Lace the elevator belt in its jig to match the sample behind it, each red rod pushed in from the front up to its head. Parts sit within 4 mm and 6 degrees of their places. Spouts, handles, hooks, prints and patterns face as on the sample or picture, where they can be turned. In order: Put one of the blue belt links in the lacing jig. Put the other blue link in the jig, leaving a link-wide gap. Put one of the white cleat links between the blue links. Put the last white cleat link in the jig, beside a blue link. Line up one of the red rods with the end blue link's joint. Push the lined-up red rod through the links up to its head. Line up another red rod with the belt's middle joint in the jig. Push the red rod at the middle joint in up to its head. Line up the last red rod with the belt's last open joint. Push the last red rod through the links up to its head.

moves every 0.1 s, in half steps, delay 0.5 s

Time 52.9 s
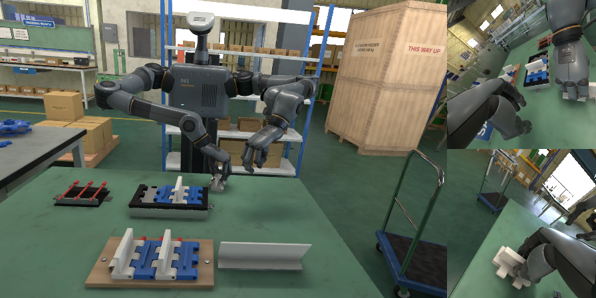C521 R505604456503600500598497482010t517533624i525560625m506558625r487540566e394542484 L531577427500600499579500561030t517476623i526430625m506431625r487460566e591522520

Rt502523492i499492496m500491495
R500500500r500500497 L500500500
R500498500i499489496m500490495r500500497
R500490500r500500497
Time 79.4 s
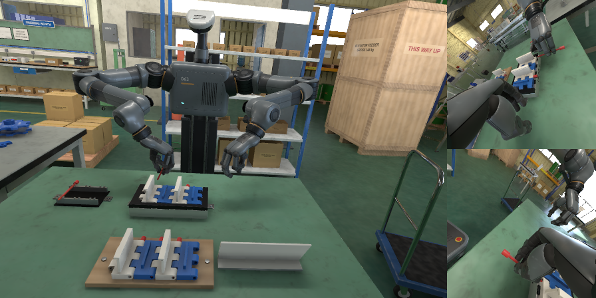C521 R457598449500600500600500507001t517537623i524554625m506554624r487542556e366536502 L516587436500600499579500561030t517476623i526430625m506431625r487460566e591525518

R500500493
R499500496499500498500
hold
hold
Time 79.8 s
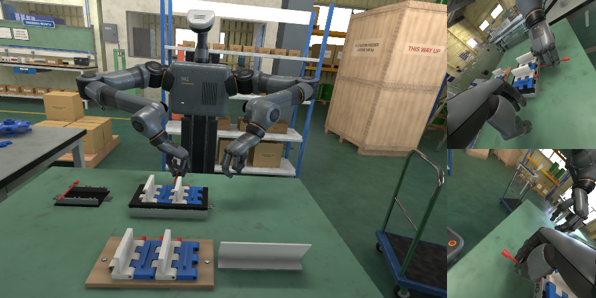C521 R468602450500600500600500507001t517537623i524554625m506554624r487542556e372538497 L516587436500600499579500561030t517476623i526430625m506431625r487460566e591525518

hold
R500498497501498502500
R502498496503496500500
R504498492
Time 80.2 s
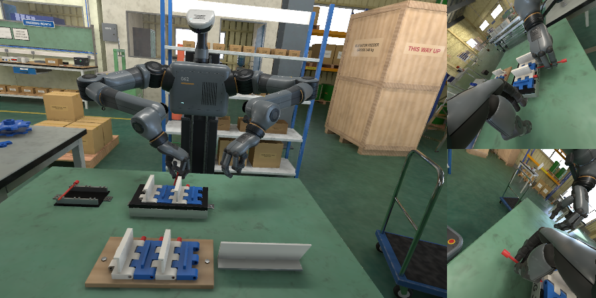C521 R468602448500600499600500507001t517537623i524554625m506554624r487542556e373539496 L516587436500600499579500561030t517476623i526430625m506431625r487460566e591525518

R503500490503498500500
R502498489
R501498487
R501500487
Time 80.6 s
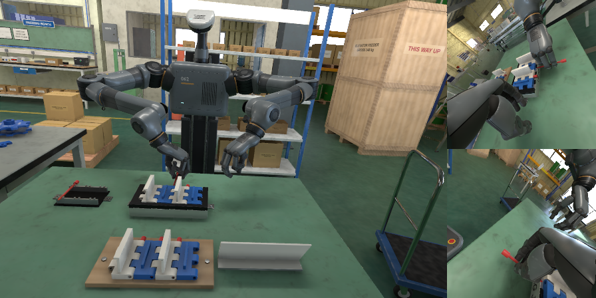C521 R468602448500600499600500508001t517537623i524554625m506554624r487542556e373539496 L516587436500600499579500561030t517476623i526430625m506431625r487460566e591525518

R502500486
R501500484
R499500486
R500500490
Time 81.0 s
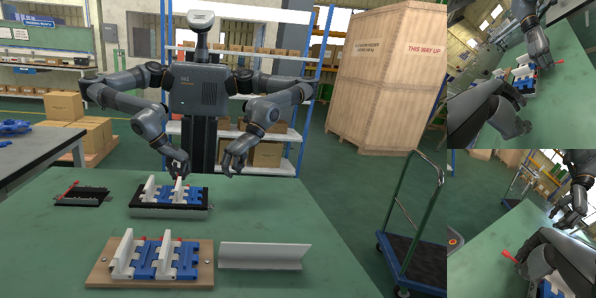C521 R468602446500600501600500510001t517537623i524554625m506554624r487542556e375539494 L516587436500600499579500561030t517476623i526430625m506431625r487460566e591525518

hold
hold
hold
Rt501505499i500497499m500498499
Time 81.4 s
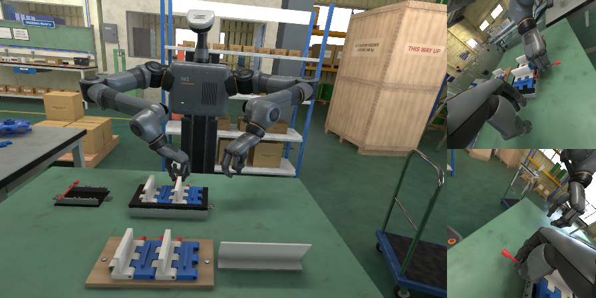C521 R469602443500600501600500510001t517537623i524555625m506554624r487542556e377540493 L516587436500600499579500561030t517476623i526430625m506431625r487460566e591525518

Rt501500500i500499500m500499500
Rt500499500i500501500m500501500
Rt500499500i500502500m500502500
Rt500498500i500503500m500503500
Rt500498500i500503500m500503500
Rt499492500i501510500m500510500r500499504
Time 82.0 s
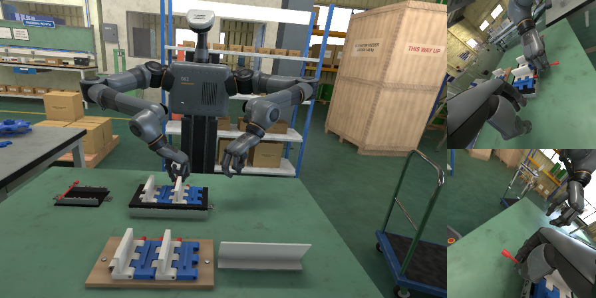C521 R469602442500600501600500509001t517537623i524555625m506554624r487542556e377540493 L516587436500600499579500561030t517476623i526430625m506431625r487460566e591525518

Rt499492500i501510500m500510500r500499505
Rt499494500r500500506
Rt500498500r500499506
Rr500499505
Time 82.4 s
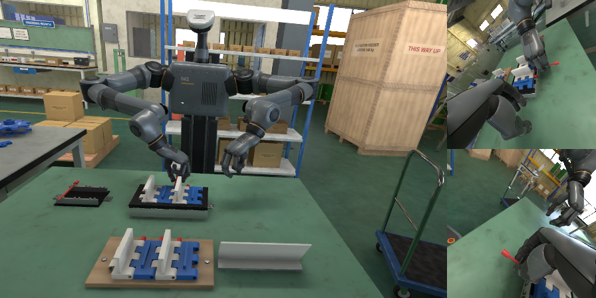C521 R469602442500600501600500509006t518534623i524557625m506556624r487542556e377540493 L516587436500600499579500561030t517476623i526430625m506431625r487460566e591525518

hold
hold
R498498501
R496500505497500500500
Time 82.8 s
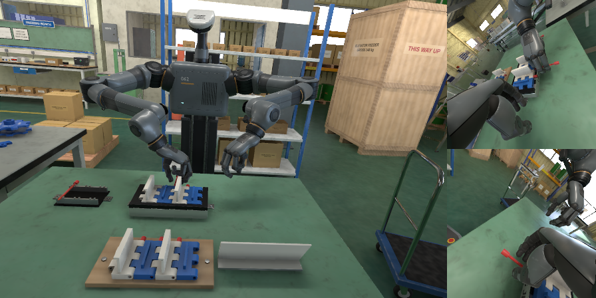C521 R469602442500600501600500509023t517527623i525567625m506566624r487541561e377540493 L516587436500600499579500561030t517476623i526430625m506431625r487460566e591525518

R496500511494500499500
R493500525489500498500
R495502544482502499500
R497504560476504498500
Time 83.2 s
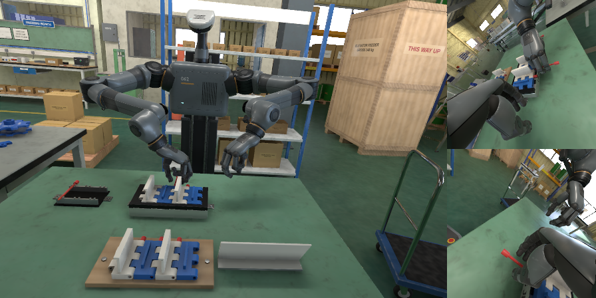C521 R469602442500600501600500509025t517526623i525568625m506567625r487540566e377540493 L516587436500600499579500561030t517476623i526430625m506431625r487460566e591525518

R497502570470504497500
R494500569472502496500e454494549
R491502559478502497500e462494543
R484502536486500498500e472494533
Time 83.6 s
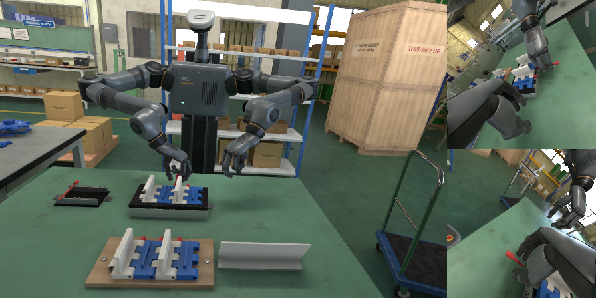C521 R468602445501600494600500509025t517526623i525568625m506567625r487540566e374539495 L516587436500600499579500561030t517476623i526430625m506431625r487460566e591525518

R478502511494500499500
R479500495
hold
R496500498
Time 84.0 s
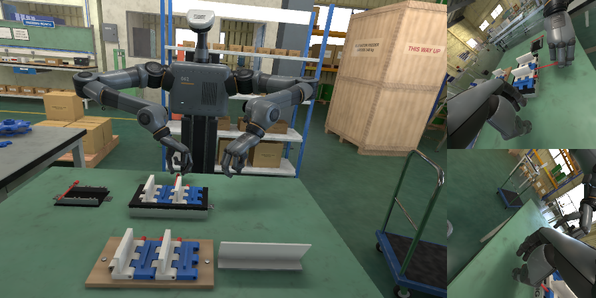C521 R467602459502597475600499506025t517526623i525568625m506567625r487540566e364538505 L516587436500600499579500561030t517476623i526430625m506431625r487460566e591525518

hold
hold
R497500492
R497502485
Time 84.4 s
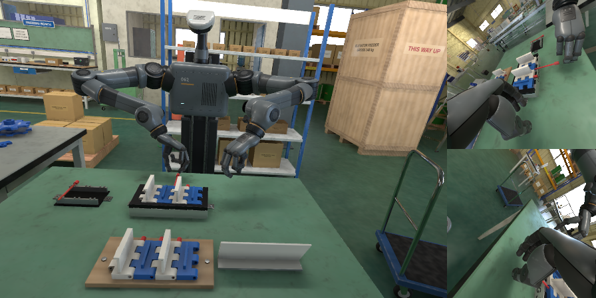C521 R463602461503595470600499506025t517526623i525568625m506567625r487540566e359536510 L516587436500600499579500561030t517476623i526430625m506431625r487460566e591525518

R498502484
R501500484
R501496482498500501500
R501494474
R502496462
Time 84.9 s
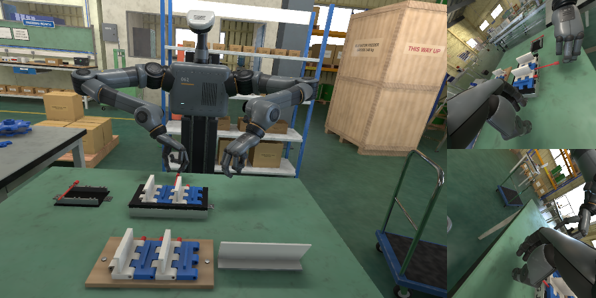C521 R462602460503595470600499506025t517526623i525568625m506567625r487540566e359536510 L516587436500600499579500561030t517476623i526430625m506431625r487460566e591525518

R502500449m500501500
R503502443
R503502440
R503500440
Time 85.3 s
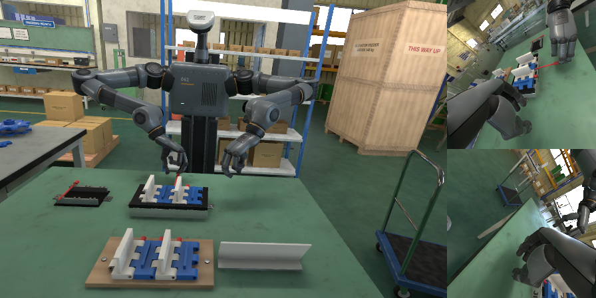C521 R462602457503595470600499506025t517526623i525568625m506567624r487540566e360536509 L516587436500600499579500561030t517476623i526430625m506431625r487460566e591525518

R501500444m500501501
R502500459
R501500472
R500500480
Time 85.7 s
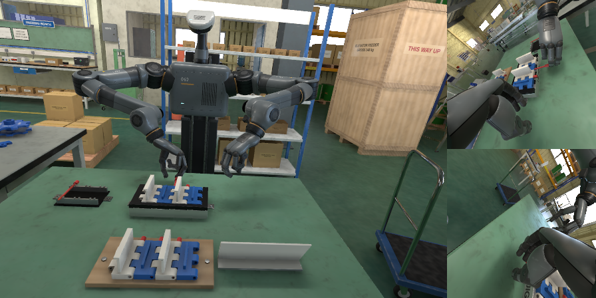C521 R463602448502595470600499506025t517526623i525568625m506567624r487540566e364536505 L516587436500600499579500561030t517476623i526430625m506431625r487460566e591525518

R499498476
R499498476m500502501
hold
hold
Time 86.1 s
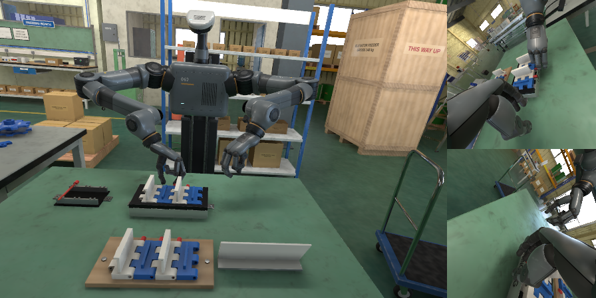C521 R463603437503596470600499506025t517526623i525568625m506567624r487540566e368538500 L516587436500600499579500561030t517476623i526430625m506431625r487460566e591525518

Rm500503501
hold
hold
hold
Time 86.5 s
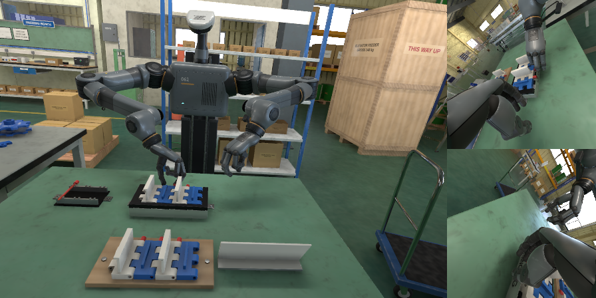C521 R464603437503596471600499508024t517526623i525568625m506567624r487540566e369538499 L516587437500600499579500561030t517476623i526430625m506431625r487460566e591525518

R497496490m500503502
R494494502
R488480511502504499500
R475462513504502499500
R447454502508502501500e475458521
R417456484511502502500m500498499
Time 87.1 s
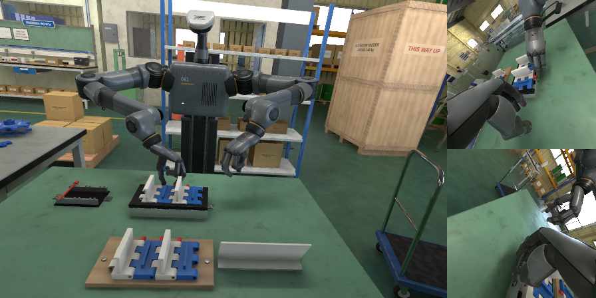C521 R464603437503596471600499508025t517526623i525568625m506567624r487540566e369538499 L516587436500600499579500561030t517476623i526430625m506431625r487460566e591525518

R401466474513500501500
R394482471513500501500
R393492469513500501500
R393496469513500501500
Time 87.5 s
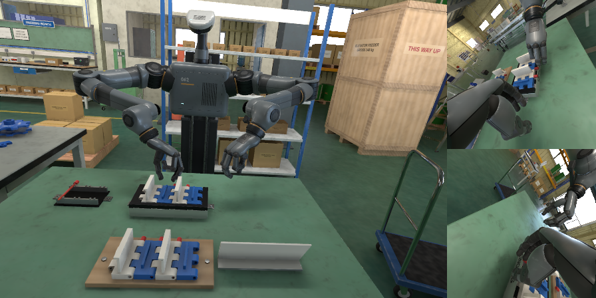C521 R460598438503596472600499507026t517526623i525568625m506570626r487540566e366535502 L516587435500600499579500561030t517476623i526430625m506431625r487460566e591525518

R394502471511500502500
R393504469512500503500e500500500
R394508471514500502500e507500490
R396512470513500501500 L500500500
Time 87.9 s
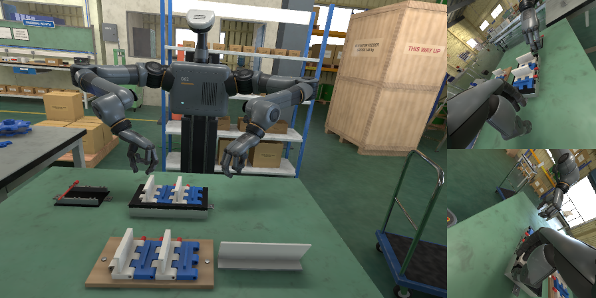C521 R438591433502598481600499506025t517526623i525568625m506568625r487540566e361529507 L516587436500600499579500561030t517476623i526430625m506431625r487460566e591525518

R400516472511500502500
R408518473510500503500
R429516481508500501500
R451516487507500502500
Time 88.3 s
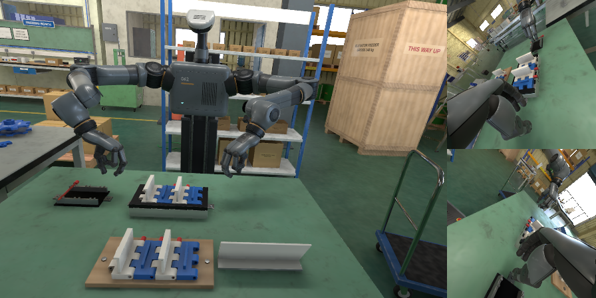C521 R415592427502599490600499506025t517526623i525568625m506568625r487540566e359529509 L516587436500600499579500561030t517476623i526430625m506431625r487460566e591525518

R471512491
R484510495
R490506497501500502500
R494504499
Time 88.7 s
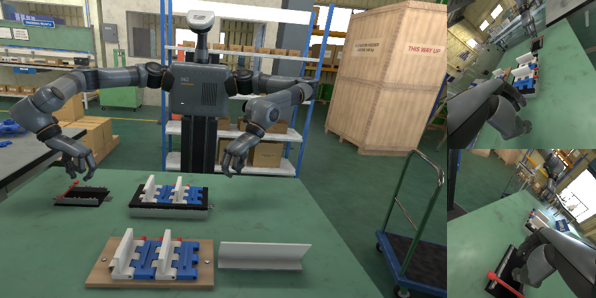C521 R395596422502600498600498506025t517526623i525568625m506568625r487540566e363532505 L516587436500600499579500561030t517476623i526430625m506431625r487460566e591525518

R499504498
hold
hold
hold
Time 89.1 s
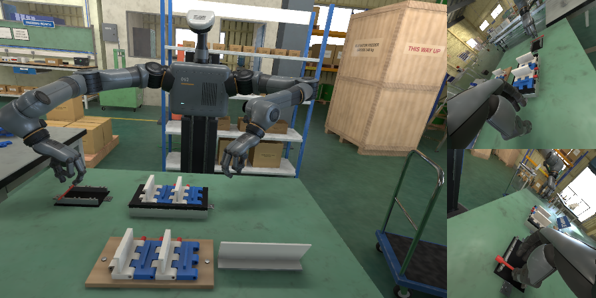C521 R389598420501600500600499507025t517526623i525568625m506568625r487540566e366534501 L516587436500600499579500561030t517476623i526430625m506431625r487460566e591525518

R501504502t500504500i499494500m500494500
R501512502
R500524500t500504500i499494500m500494500
R498530501t500504500i499494499m500494499
R500526503t500504500i499494500m500494500
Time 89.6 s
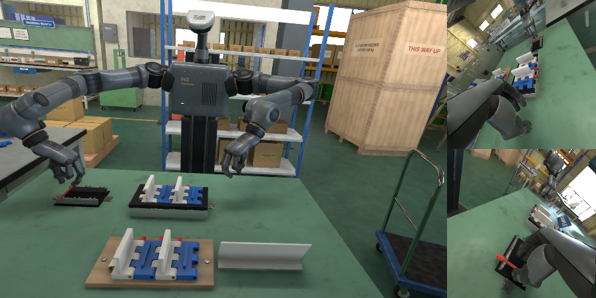C521 R388599420501600501600499507025t517526623i525568625m506568625r487540566e367535501 L516587436500600499579500561030t517476623i526430625m506431625r487460566e591525518

R501516502t500504500i500495500m500495500e504500495
R500508500t500504500i500495500m500495500
Rt500504500i499494500m500494500
Rt500504500m500499500
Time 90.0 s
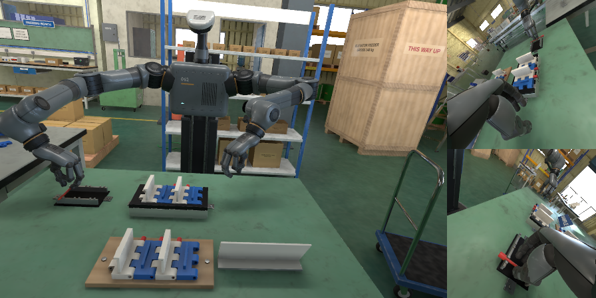C521 R388602420501600501600499507014t517530623i525561625m506561625r487540566e367536500 L516587436500600499579500561030t517476623i526430625m506431625r487460566e591525518

Rt500503499i500498499m500498499
Rt501507497i500497497m500497497r500500498
Rt501511496i500496497m500495497r500500497
Rt501510497
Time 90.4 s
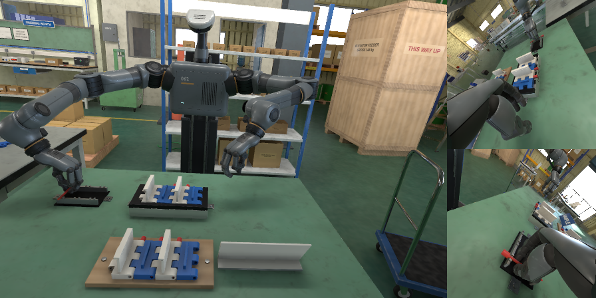C521 R388606420501600501600499507004t517535624i524555625m506555625r487540566e368537500 L516587436500600499579500561030t517476623i526430625m506431625r487460566e591525518

Ri500495499m500495498r500500497
R501492502r500500497
R500484500
R500474500i500494498r500500497
